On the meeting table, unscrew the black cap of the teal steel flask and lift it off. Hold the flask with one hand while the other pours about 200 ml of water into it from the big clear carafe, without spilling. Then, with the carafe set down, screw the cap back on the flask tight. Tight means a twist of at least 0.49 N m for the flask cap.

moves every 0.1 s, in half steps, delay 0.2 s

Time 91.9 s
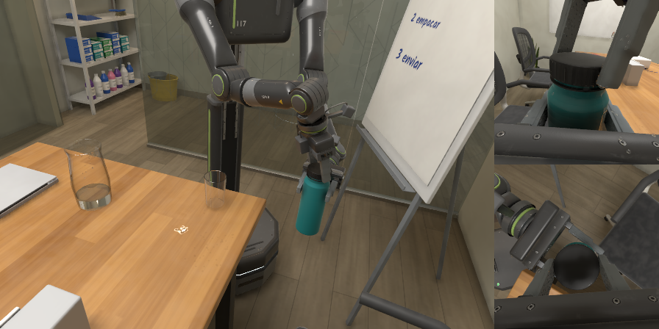C531 R553606431530595509528500404061e492566483 L549619424458507410409500542065e561578537

hold
hold
hold
hold
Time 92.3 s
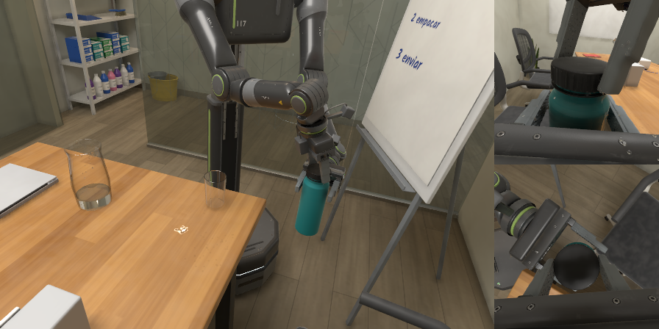C531 R553607431529595509528501404061e491566483 L549618424458507410409500542090e561578537

hold
hold
hold
hold
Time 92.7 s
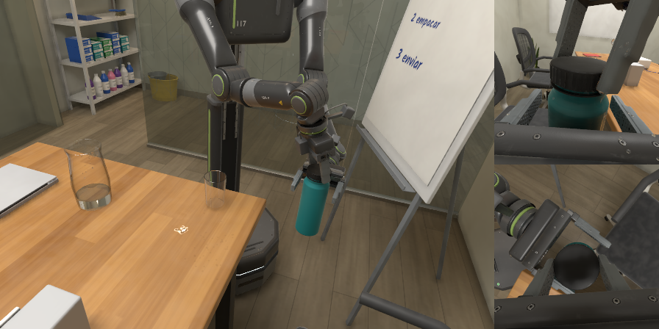C531 R553607431529595509528501404061e492566483 L549618424458507410409499542098e561578537

hold
L499494509
L499492509
hold
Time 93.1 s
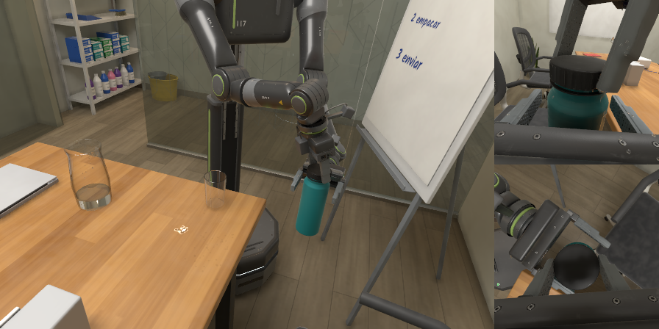C531 R553607431529595509528501404061e492566483 L549618424458507410409499542098e561579538

hold
hold
hold
R490496491
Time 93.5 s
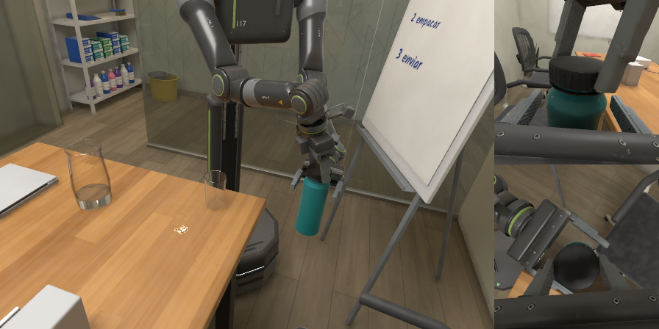C531 R553607431529595509528501404061e492566483 L549618425458507410409499542098e560579539

R481496475498502501500
R472494455498506501500
R465494442500508500500
R447492434500514500500
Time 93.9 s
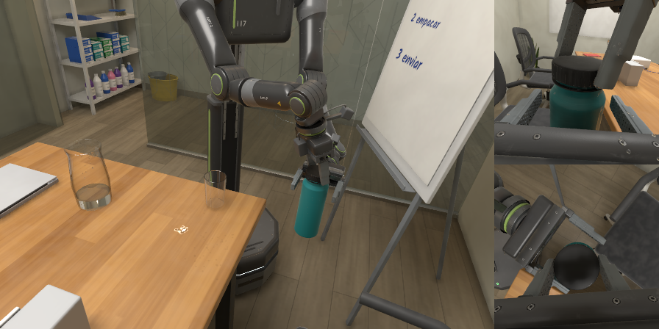C531 R551607427529595508527500404061e489563479 L549618425458507410409499542098e560579539

R430494433500520500500
R417494442497526499500
R410496453497528499500 L498494507
R404498461500528500500
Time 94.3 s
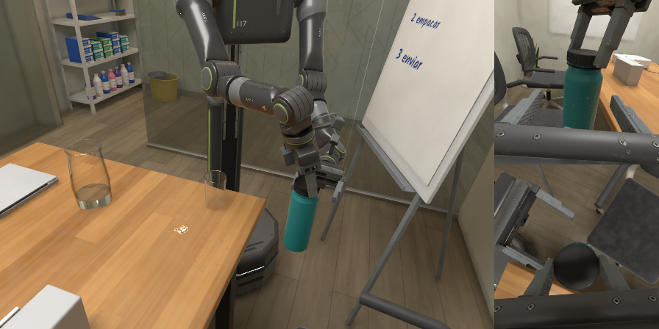C531 R541607413530595506517501401061e484559472 L549618424458507410409499542098e560579539

R403498464500526500500
R404500466500528500500
R402500468498528501500
R401500471499528503500
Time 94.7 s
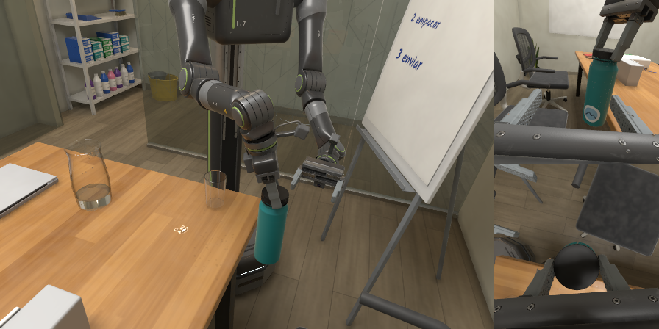C531 R520607403531595499496500400061e469562469 L549618425458507410409500542098e560579539

R403498470500528500500
R403498470500528500500
R400498473500528500500
R400498473498528501500
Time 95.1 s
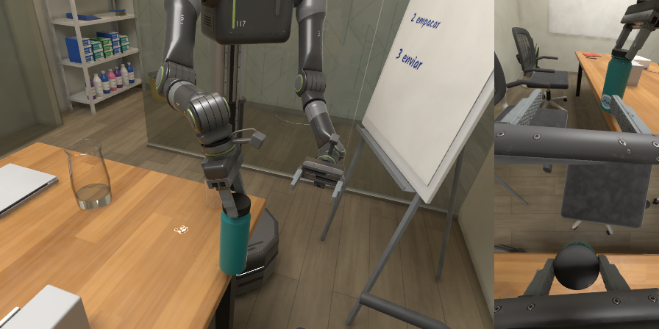C531 R496609393530595491472500404061e451562467 L549618425458507410409500542098e560579539

R400498473498528501500
R402496474500530500500
R400496475501530502500
R400494475499530503500
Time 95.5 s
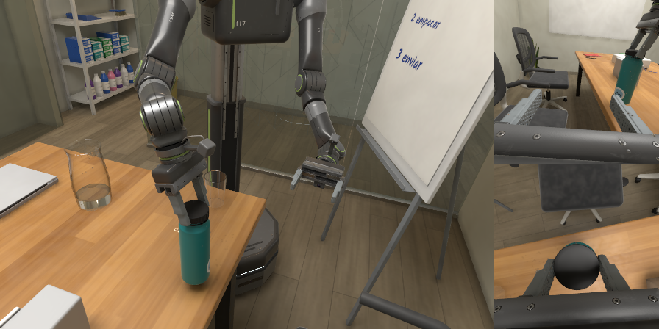C531 R476610387528595486454500411061e441560466 L549618425458507410409500542098e560579539

R400494475498530501500
R406496479500530500500
R414500485500528500500
R435506489498524501500
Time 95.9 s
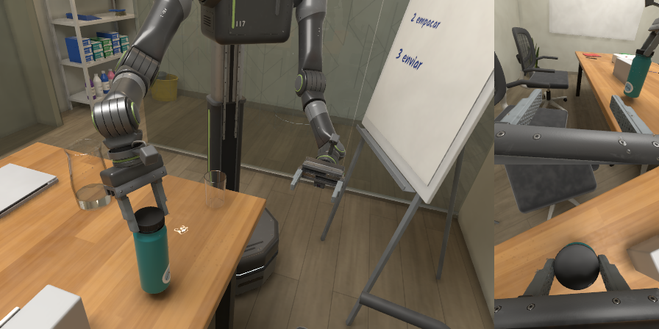C531 R451610379523595479432500426061e430553464 L549618425458507410409500542098e560579539

R456510494499520503500
R478512499501514502500
R495512504500510500500
R502510506
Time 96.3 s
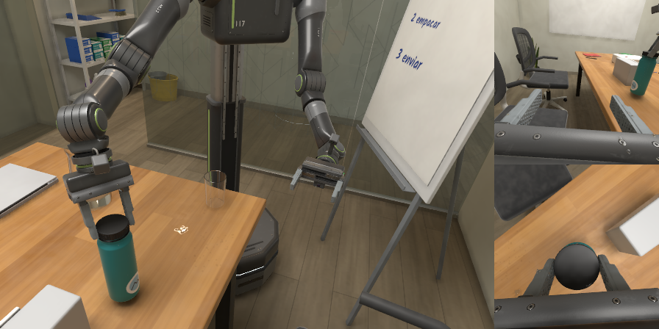C531 R438613376519595476421500439061e429550462 L549618425458507410409500542098e560579539

R501506508
R502500506
R502498506
hold
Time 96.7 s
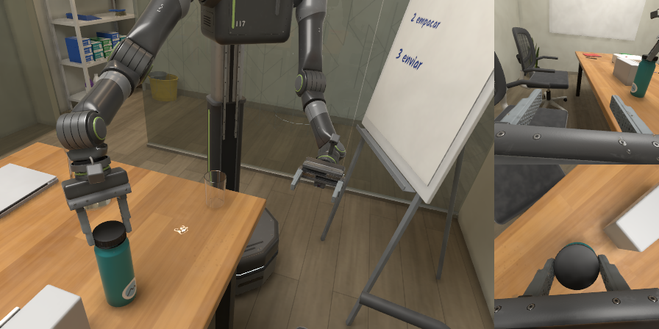C531 R438616376518595475419500442061e430550462 L549618425458507410409500542098e560579539

hold
hold
R502500506500500500523
hold
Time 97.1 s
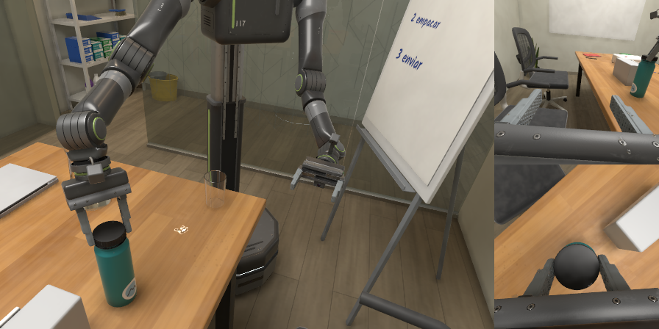C531 R438616376518595475419500442061e430549462 L549618425458507410409499542098e560579539

hold
hold
hold
hold
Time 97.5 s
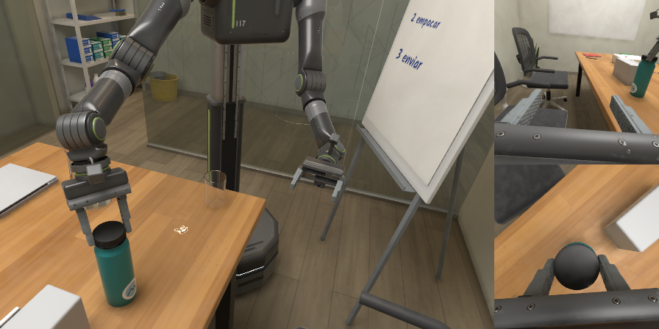C531 R438617376518595475419500442063e431549462 L549618425458507410409499542098e560579539

R503494508
hold
R499484509498500501526
R496466512
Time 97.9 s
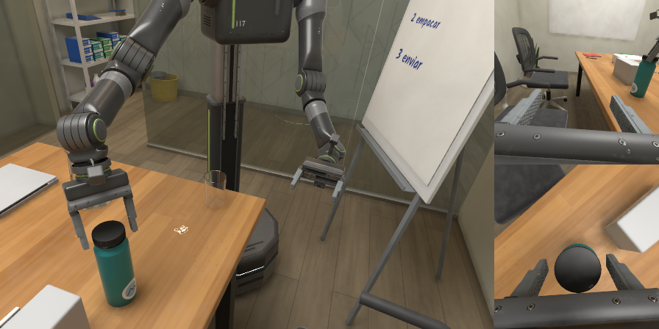C531 R438617376518595475419500442084e430550462 L549618425458507410409500542098e560579539

R491448518
R489432523
R488426525
R489428523
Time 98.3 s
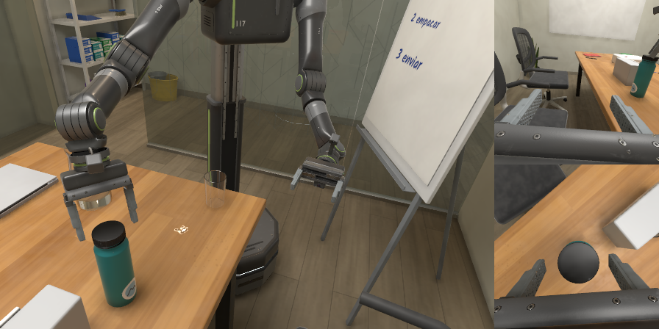C531 R437611377518595475419500442098e425551465 L549618425458507410409499542098e560579539

R491440518
R494456513
R497472510
R498486507
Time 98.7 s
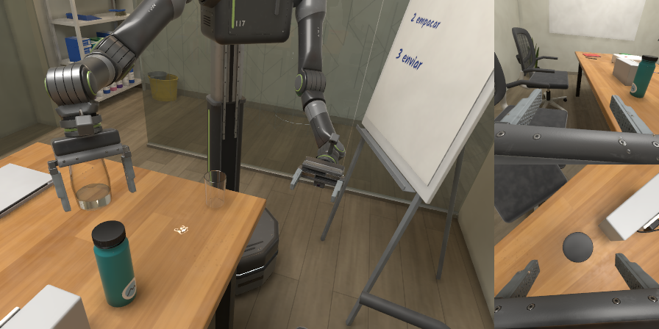C531 R434596381518595474419499442110e415550469 L549618425458507410409499542098e560579539

hold
hold
hold
hold
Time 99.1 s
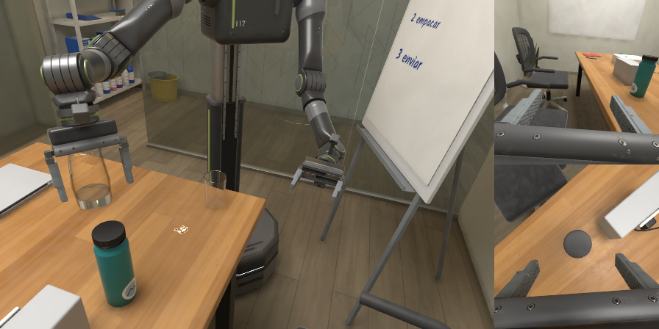C531 R433593382518595475419500442110e414549469 L549618425458507410409500542098e561579539

hold
R503496503
hold
R503496503
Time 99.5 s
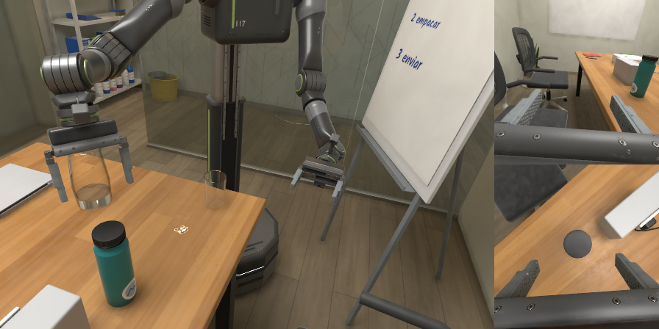C531 R434593382518595475419500442110e414549469 L549618425458507410409500542098e561579539

hold
R501496504
hold
hold
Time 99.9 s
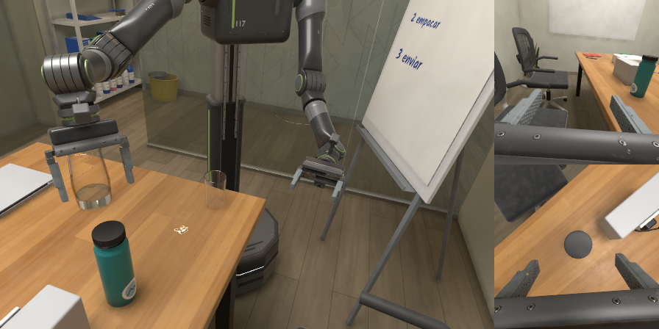C531 R434593382518595475419500442110e414549469 L549618425458507410409499542098e560579539

hold
hold
hold
hold
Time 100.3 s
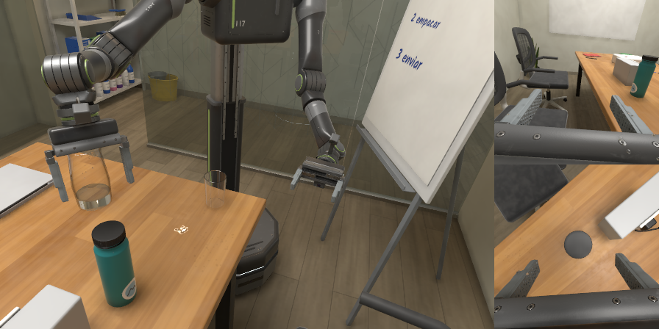C531 R434592382518595475419500442110e414549469 L549618425458507410409499542098e560579539

hold
hold
hold
hold
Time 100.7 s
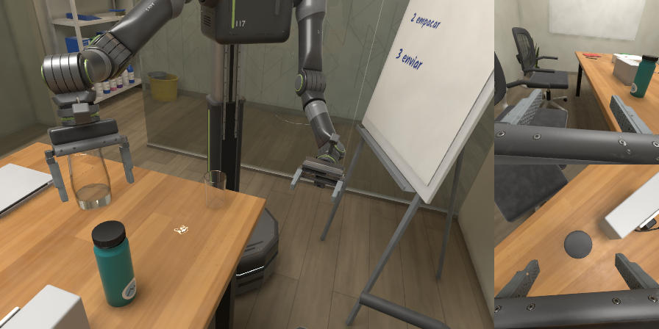C531 R434592382518595475419500442110e414549469 L549618425458507410409499542098e560579539

hold
hold
hold
hold
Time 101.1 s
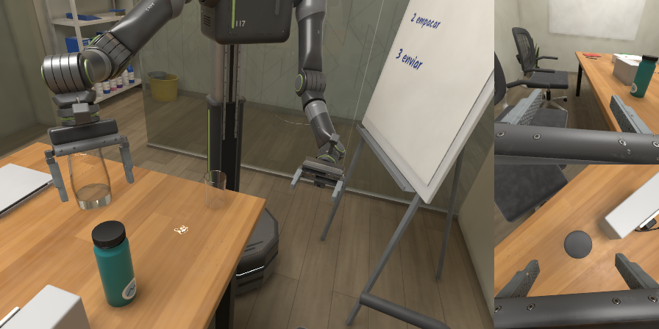C531 R434592382518595475419500442110e414549469 L549618425458507410409499542098e560579539

done
